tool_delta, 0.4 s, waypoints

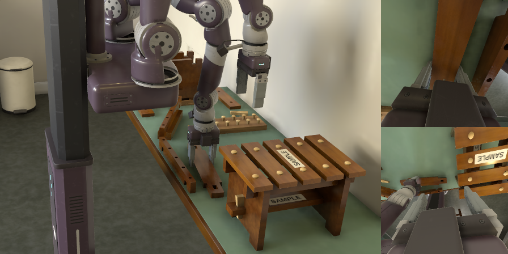R 188 526 1358, 0 100 1, 34 1 -94, 94. L 77 830 1529, -1 100 1, -98 0 -22, 57. Base. Camera 842, 2 42 91, 100 -5 0

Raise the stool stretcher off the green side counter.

R500500500 L500500496500501500490 B500500500
